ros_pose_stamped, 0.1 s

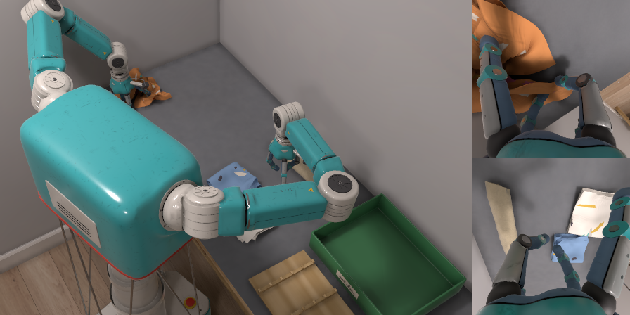R 443 -200 145, 0 1 -100, -66 76 1, 12, tips 0 -13 123, 96 0 108, 0 13 123, -95 0 109. L 390 456 9, 1 -1 -100, -33 -94 1, 17, tips 0 17 120, 90 0 114, 0 -14 120, -89 0 115. Base. Camera -490 -830 1484, 49 43 -76, 67 -74 2
right_pose: {position: {x: 0.4427, y: -0.2003, z: 0.1450}, orientation: {x: -0.350, y: 0.937, z: 0.006, w: 0.001}}
right_gripper: {position: 0.0122}
right_thumb: {thumb_x: 0.0000, thumb_y: -0.0130, thumb_z: 0.1233}
right_index: {index_x: 0.0959, index_y: 0.0000, index_z: 0.1085}
right_middle: {middle_x: 0.0000, middle_y: 0.0126, middle_z: 0.1231}
right_ring: {ring_x: -0.0955, ring_y: 0.0000, ring_z: 0.1093}
left_pose: {position: {x: 0.3899, y: 0.4559, z: 0.0094}, orientation: {x: 0.986, y: -0.166, z: 0.006, w: 0.004}}
left_gripper: {position: 0.0175}
left_thumb: {thumb_x: 0.0000, thumb_y: 0.0166, thumb_z: 0.1203}
left_index: {index_x: 0.0896, index_y: 0.0000, index_z: 0.1141}
left_middle: {middle_x: 0.0000, middle_y: -0.0143, middle_z: 0.1197}
left_ring: {ring_x: -0.0892, ring_y: 0.0000, ring_z: 0.1145}
base: {forward: 0.0000, left: 0.0000, turn_left: 0.000}

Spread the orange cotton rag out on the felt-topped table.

right_pose: {position: {x: 0.4432, y: -0.1998, z: 0.1448}, orientation: {x: -0.350, y: 0.937, z: 0.006, w: 0.000}}
right_gripper: {position: 0.0128}
right_thumb: {thumb_x: 0.0000, thumb_y: -0.0134, thumb_z: 0.1233}
right_index: {index_x: 0.0952, index_y: 0.0000, index_z: 0.1090}
right_middle: {middle_x: 0.0000, middle_y: 0.0121, middle_z: 0.1223}
right_ring: {ring_x: -0.0967, ring_y: 0.0000, ring_z: 0.1085}
left_pose: {position: {x: 0.3889, y: 0.4578, z: 0.0053}, orientation: {x: 0.986, y: -0.166, z: 0.004, w: 0.002}}
left_gripper: {position: 0.0110}
left_thumb: {thumb_x: 0.0000, thumb_y: 0.0116, thumb_z: 0.1193}
left_index: {index_x: 0.0896, index_y: 0.0000, index_z: 0.1131}
left_middle: {middle_x: 0.0000, middle_y: -0.0083, middle_z: 0.1177}
left_ring: {ring_x: -0.0922, ring_y: 0.0000, ring_z: 0.1115}
